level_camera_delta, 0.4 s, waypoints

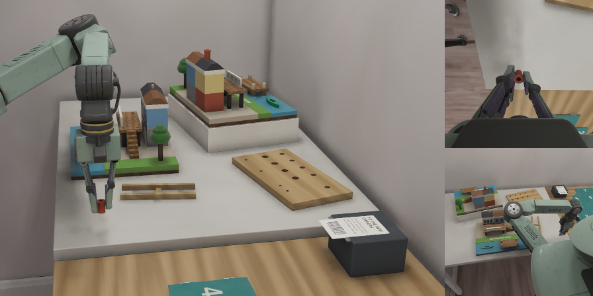R -236 582 1224, 0 100 0, 98 0 22, 16. Base. Camera 645, 1 36 93, 100 -2 0

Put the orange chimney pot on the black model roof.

R517451644500500501495 B500500500
